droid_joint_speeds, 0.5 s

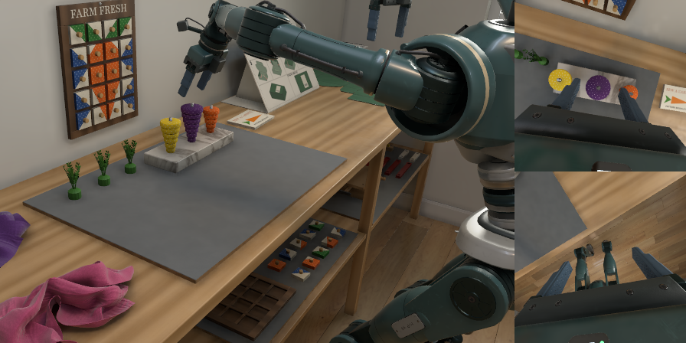R joints 129 35 -100 101 -56 97 -115, 396 -130 1143, 0 0 -100, 0 -100 0, 110. L joints 103 29 -108 61 -94 69 52, 679 263 987, 40 14 -91, 32 -95 0, 70. Torso joints 362. Base. Camera -383 1031 1366, 66 -63 -42, -67 -74 6

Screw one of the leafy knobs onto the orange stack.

[0.00, 0.00, 0.00, 0.00, 0.00, 0.00, 0.00, 0.00, 0.08, 0.16, -0.10, 0.19, 0.01, -0.03, 0.09, 0.36, 0.000, 0.010, -0.002, -0.064]
